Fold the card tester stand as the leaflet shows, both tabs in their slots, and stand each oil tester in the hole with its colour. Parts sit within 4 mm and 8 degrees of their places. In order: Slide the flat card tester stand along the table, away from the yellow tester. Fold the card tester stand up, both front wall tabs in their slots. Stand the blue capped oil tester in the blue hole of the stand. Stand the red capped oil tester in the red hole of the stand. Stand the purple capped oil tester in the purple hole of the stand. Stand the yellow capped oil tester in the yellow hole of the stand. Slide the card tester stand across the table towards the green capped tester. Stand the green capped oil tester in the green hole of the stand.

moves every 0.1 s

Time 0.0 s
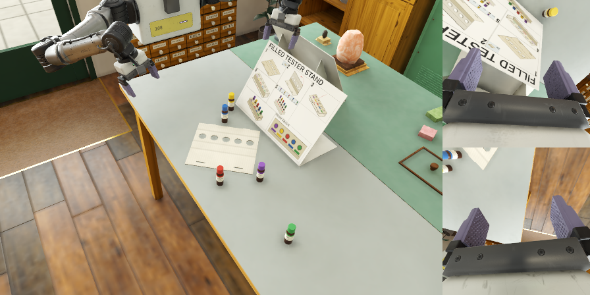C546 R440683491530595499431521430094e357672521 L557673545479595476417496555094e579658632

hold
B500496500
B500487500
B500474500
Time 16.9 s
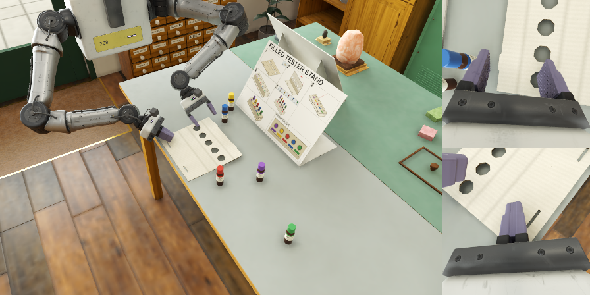C546 R458744491586546477474500403000e336723495 L491738509553568450418527450072e517669582

L504515505485500525500e525518539
L502510504485501525500e522517538
L502508505486501523500e517517536
L500507503489500518497
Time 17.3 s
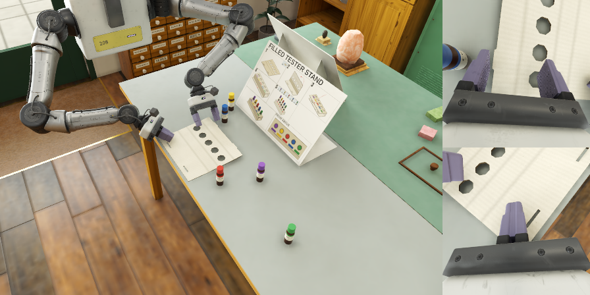C546 R458744491586546477474500403000e336722495 L492742510529570435415487449072e526676597

L496503500493500511497
L493496498497500505497
L494485498
L492476498e500484498
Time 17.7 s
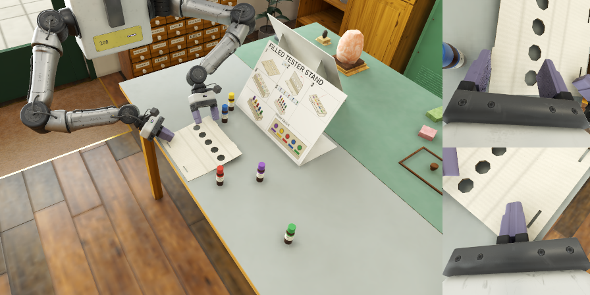C546 R458744491586546477474500403000e336722495 L491738510525569432416480449069e527678601

Re502502501 L491470497500501500482e499479497
L489467495e498480496
L484467493500501501480e495481491
L479471491e493482487
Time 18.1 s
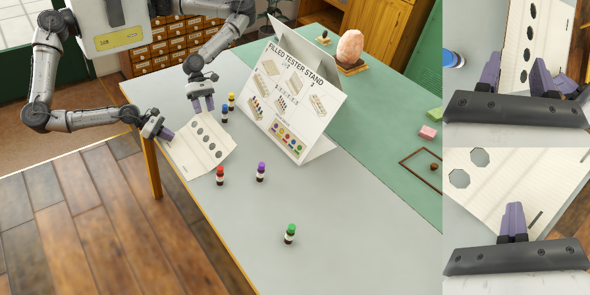C546 R458744491586546477474500403000e336722495 L488724508525569432416481449043e527669600

L477475489499501501487e492485485
L476480489e490489482
L476486489500500501489e490492481
L477492489e489495480
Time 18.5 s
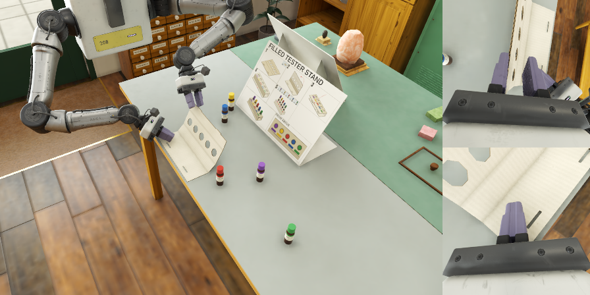C546 R458744491586546477474500403000e336722495 L480715503525569432416481449024e523663593

L477499489500500501491e490499481
L479504490e491501483
L483505492500501501493e492502486
L487507494501501499500
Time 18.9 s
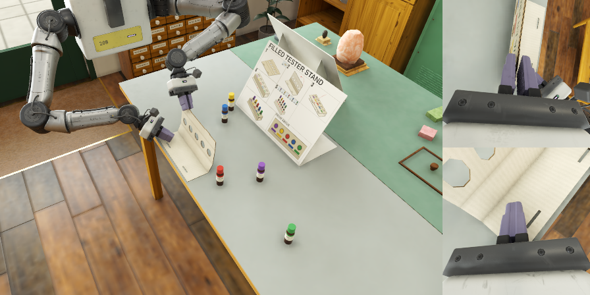C546 R458744491586546477474500403000e336722495 L474715499524569432416480450008e519663586

L490504497503500495492
L492503498504500493500
L493503499503500495500
L494503500502499498500
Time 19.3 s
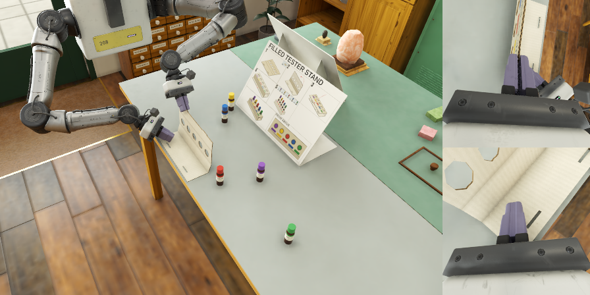C546 R458744491586546477474500403000e336722495 L471715498530570435414489449002e516661581

hold
hold
L497504501502499498500
L493507499509499487500
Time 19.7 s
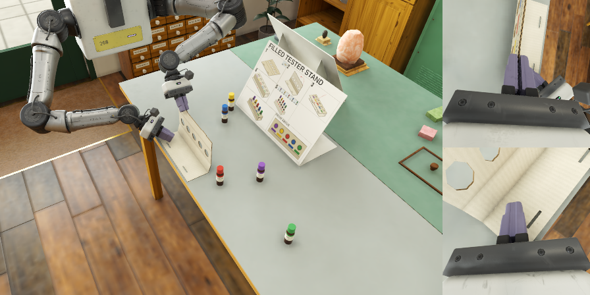C546 R458744491586546477474500403000e336722495 L471715498531570436414492449002e515660580

L489509496515499476500e464483462
L491514497513499480500
L497519501507499489500
L504523505504499496500
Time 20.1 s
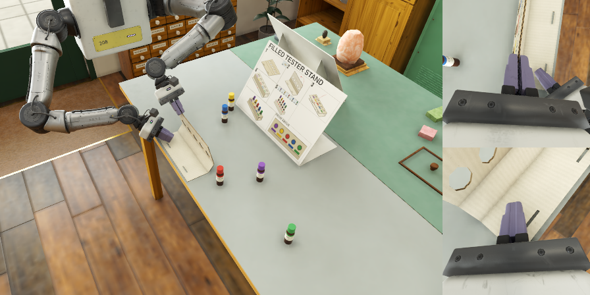C546 R458744490586546477474500403000e336722495 L469718496550568447416523450002e504655569

L506522506502499498500
L505518506503499497500
L505515505504499495500
L505510506506499491500
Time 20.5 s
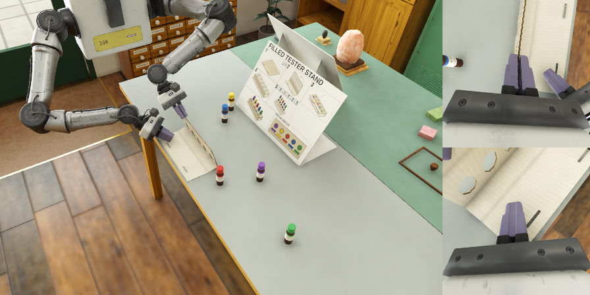C546 R458744491586546477474500403000e336722495 L471723497554567449418530451002e504658568

L506507507508499487500
L510504509510499484500e485492489
L513502511512499482500
L517505513512499481500
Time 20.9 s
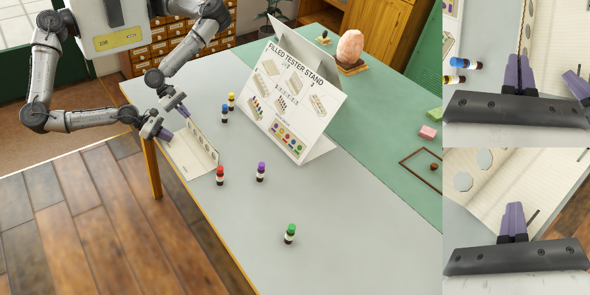C546 R457744491586546477474500403000e336722495 L475724500568559457427553457002e499655564

L518509514512498482500
L517514514510498484500
L516516513509498487500
L513516511507499490500
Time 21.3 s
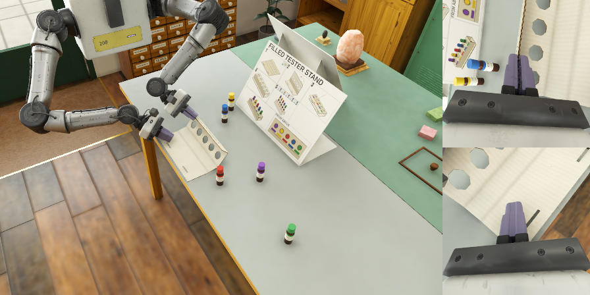C546 R457744491586546477474500403000e336722495 L481729504579549464439571464002e496657562

L510514509506499492500
L507511507504499494500
L505507506
L503500505500499501500
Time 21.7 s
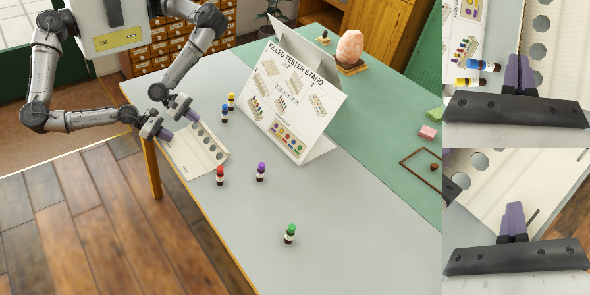C546 R457744491586546477474500403000e336722495 L483732505581546465443575466002e495659560

L502495504497499506500
L500490503494499511500
L499488502492499515500e516490516
L497487501490499517500
